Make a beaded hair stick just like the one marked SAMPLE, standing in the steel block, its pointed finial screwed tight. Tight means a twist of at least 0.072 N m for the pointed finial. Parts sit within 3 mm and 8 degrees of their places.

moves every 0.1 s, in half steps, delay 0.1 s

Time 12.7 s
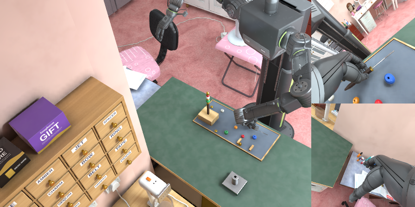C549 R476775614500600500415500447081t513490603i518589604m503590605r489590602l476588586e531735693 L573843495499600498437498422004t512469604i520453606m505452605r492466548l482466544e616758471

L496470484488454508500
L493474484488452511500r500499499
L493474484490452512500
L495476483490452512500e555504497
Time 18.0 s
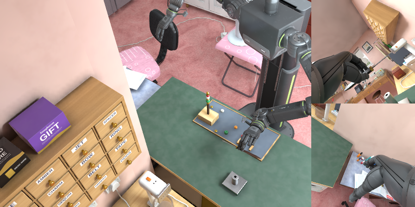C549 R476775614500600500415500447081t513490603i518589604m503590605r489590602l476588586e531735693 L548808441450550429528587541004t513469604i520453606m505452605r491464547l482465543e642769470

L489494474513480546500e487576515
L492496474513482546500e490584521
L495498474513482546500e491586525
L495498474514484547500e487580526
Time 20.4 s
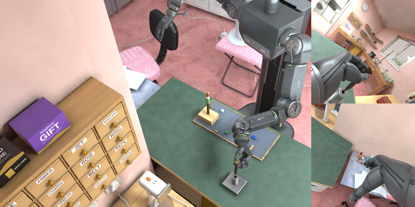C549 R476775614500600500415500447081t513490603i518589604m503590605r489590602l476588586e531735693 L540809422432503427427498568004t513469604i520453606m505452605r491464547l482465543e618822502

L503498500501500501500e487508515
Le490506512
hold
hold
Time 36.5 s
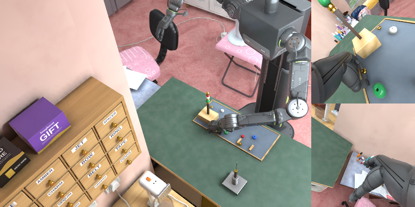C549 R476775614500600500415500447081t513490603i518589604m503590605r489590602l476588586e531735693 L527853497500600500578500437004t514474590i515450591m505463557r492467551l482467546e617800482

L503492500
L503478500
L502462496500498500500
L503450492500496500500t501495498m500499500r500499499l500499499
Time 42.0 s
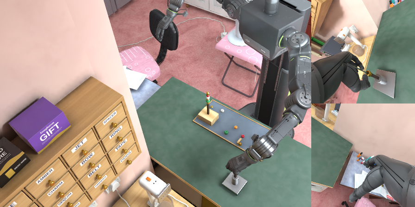C549 R476775614500600500415500447081t513490603i518589604m503590605r489590602l476588586e531735693 L539815420500600500600500509009t514477591i515448592m505462554r492465549l482465544e613775473

Lm500500505r500500503
Lm500500505r500500503l500500503
Lm500500504r500500503l500501503
Lr500500502
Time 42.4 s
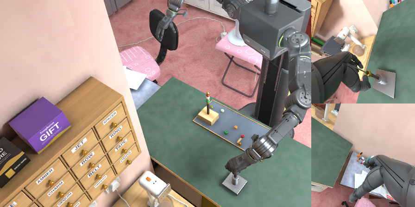C549 R476775614500600500415500447081t513490603i518589604m503590605r489590602l476588586e531735693 L539815420500600500600500509013t514478591i514444592m505463560r492465552l482466547e613775473

Lm500501502r500500502l500501502
Lm500500501
hold
Lr500501501
hold
L503488503
L503468503
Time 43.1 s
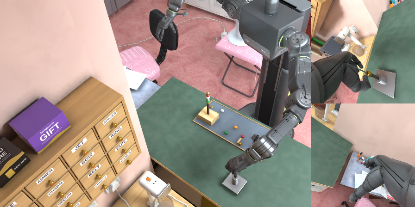C549 R476775614500600500415500447081t513490603i518589604m503590605r489590602l476588586e531735693 L539815420500600500600500509012t514478591i514444592m505463562r492466555l482467550e613775473

L501440501
L501412501
L501420524500504500500t500503500i499497500e516468493
L503458561500508500500
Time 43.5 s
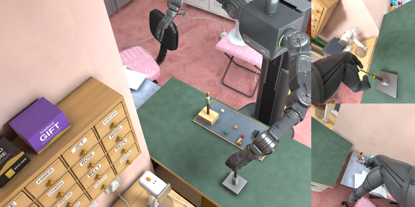C549 R476775614500600500415500447081t513490603i518589604m503590605r489590602l476588586e532735693 L539806420500600500600500509013t514479591i514443592m505463562r492466555l482467550e613771472

L503506596500510500500
L505544619501512501500i500499500
L505564627503512500500
L503574629503512500500
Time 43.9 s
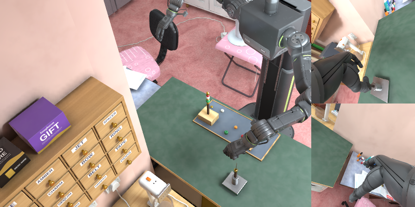C549 R476775614500600500415500447081t513490603i518589604m503590605r489590602l476588586e531735694 L539806434500600499600500503017t514481591i514441592m505463562r492466555l482467550e624772471

L502576630503512500500
L502578630503512500500
L502578630503512500500
L502578627503514500500
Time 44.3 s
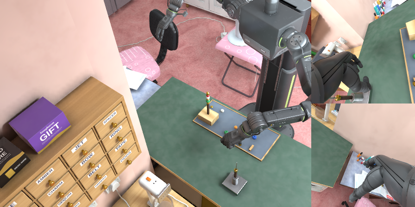C549 R476775614500600500415500447081t513490603i518589604m503590605r489590602l476588586e531735693 L539818455500600499600500497017t514481591i514440592m505463562r492466555l482467550e633778471

L502578627501512501500e513524507
L502578627501512501500
L504576623501512501500
L504574615503512500500
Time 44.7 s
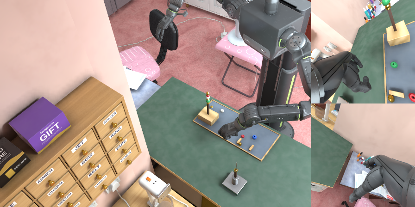C549 R476775614500600500415500447081t513490603i518589604m503590605r489590602l476588586e531735693 L539832476500600499600500490017t514481591i514440592m505463562r492466555l482467550e637782473

L503568593503510500500
L502554564
L502538537500504500500
L501524518500504500500
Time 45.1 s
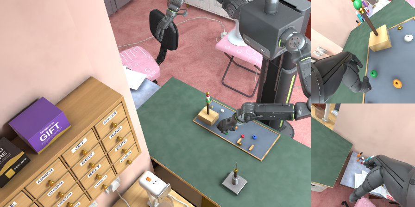C549 R476775614500600500415500447081t513490603i518589604m503590605r489590602l476588586e531735693 L540842490500600500599500485017t514481591i514440592m505463562r492466555l482467550e636788475

L501512510
L501506504
hold
hold
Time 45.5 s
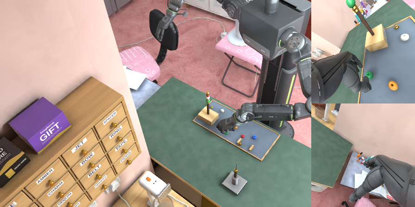C549 R476775614500600500415500447081t513490603i518589604m503590605r489590602l476588586e531735693 L540845492500600500599500484017t514481591i514440592m505463562r492466555l482467550e635789475

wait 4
L501498499
hold
hold
hold
L503518500
L503534500
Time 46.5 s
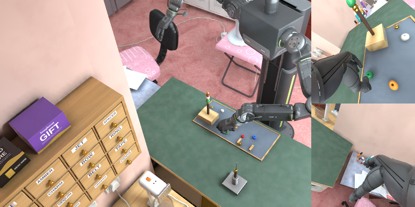C549 R476775614500600500415500447081t513490603i518589604m503590605r489590602l476588586e531735693 L540845492500600500599500484017t514481591i514440592m505463562r492466555l482467550e635789475

L503542500
L503538500
L503526500
hold
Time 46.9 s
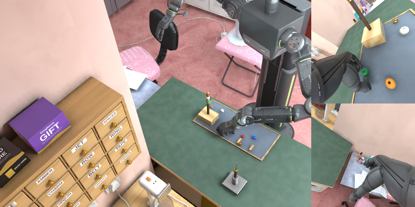C549 R476775614500600500415500447081t513490603i518589604m503590605r489590602l476588586e531735693 L540851492500600500599500484017t514481591i514440592m505463562r492466555l482467550e635792476

hold
Lt500497500i500503500
Lt501494500i501505500
Li501505500
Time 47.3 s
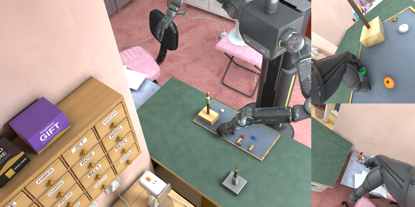C549 R476775614500600500415500447081t513490603i518589604m503590605r489590602l476588586e531735693 L540852492500600500599500484015t514480591i514442592m505463562r492466555l482467550e635792476

Li501505500
Lt500500499i500505500
Lt500501499i500502499
Lt500500498i500502498m500500497r500500498l501500498
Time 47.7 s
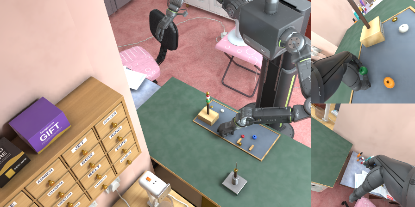C549 R476775614500600500415500447081t513490603i518589604m503590605r489590602l476588586e531735693 L540852492500600500599500484010t514477591i515446592m505463562r492466555l482467550e635792476

Lt501496498i501504498
Lt500496499r500500497
Lm500500497l500500498
Lr500500498
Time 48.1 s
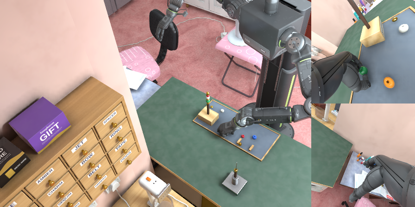C549 R476775614500600500415500447081t513490603i518589604m503590605r489590602l476588586e531735693 L540852492500600500599500484009t515477590i515447591m505463559r492466553l483467548e635792476

Lm500500497r500500498l500500498
Ll500499499
L503490500r500499498l500499499
L501476501m500500499l500499499
L502458496500498500500t500497499
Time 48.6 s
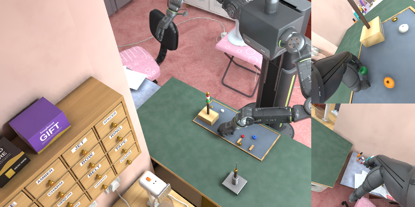C549 R476775614500600500415500447081t513490603i518589604m503590605r489590602l476588586e531735693 L540852492500600500599500484009t514476590i515447592m505463556r492466551l482466546e635792476

L502446490r499499499
L502436470500496500500
L502426443500494500500i500504498m500500499l500500499
L502420415500490500500r500499499
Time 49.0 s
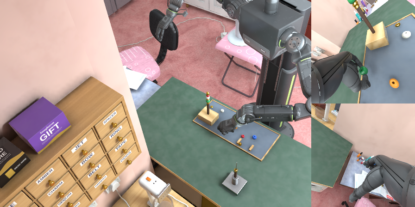C549 R476775614500600500415500447081t513490603i518589604m503590605r489590602l476588586e531735693 L540844490500600500599500485009t514476591i515447592m505463555r491465549l482466545e636789475

L502416397500490500500i501505498
L503416387500490500500
L503414384500490500500
L502414383500488500500
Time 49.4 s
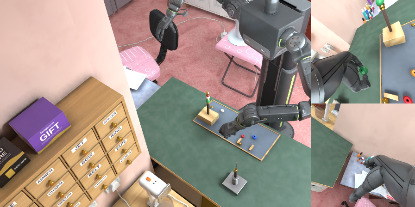C549 R476775614500600500415500447081t513490603i518589604m503590605r489590602l476588586e531735693 L539831474500600500600500490009t514476591i515447591m505463555r491464549l482466544e637783473

L502414383500488500500
L500416384500488500500e469468491
L502416383499490501500
L502416383499490501500
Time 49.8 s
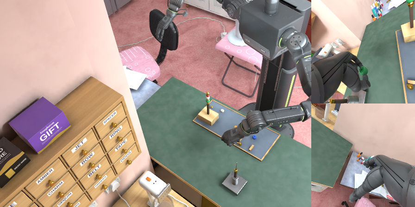C549 R476775614500600500415500447081t513490603i518589604m503590605r489590602l476588586e531735693 L539817455500600501600500497009t514476591i515447591m505463555r491464549l482466544e634778471

L502416383499490501500
L502420385497488500500
L502426391497488500500
L501444408499490499500
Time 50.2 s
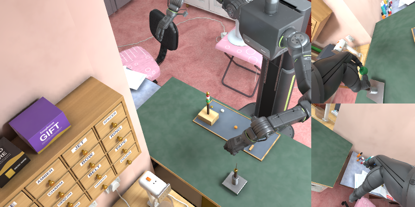C549 R476775614500600500415500447081t513490603i518589604m503590605r489590602l476588586e531735693 L539804435500600501600500502009t514476591i515447591m505463555r491464549l482466544e625772470

L502466432499492499500
L501486458497494500500
L502496476
L502500487497496500500
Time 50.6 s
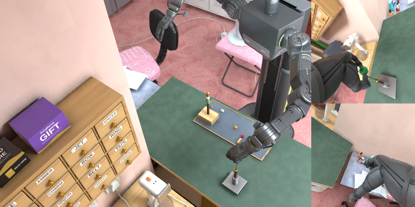C549 R476775614500600500415500447081t513490603i518589604m503590605r489590602l476588586e532735693 L539796422500600501600500507009t514476591i515447591m505463555r491464549l482466544e614767471

hold
hold
hold
hold
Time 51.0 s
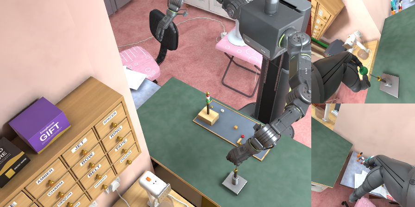C549 R476775614500600500415500447081t513490603i518589604m503590605r489590602l476588586e532735693 L539797420500600500600500509009t514476591i515447591m505463555r491464549l482466544e613766472

hold
hold
L503498503
hold
hold
L503498503
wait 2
L504508502
L506516500
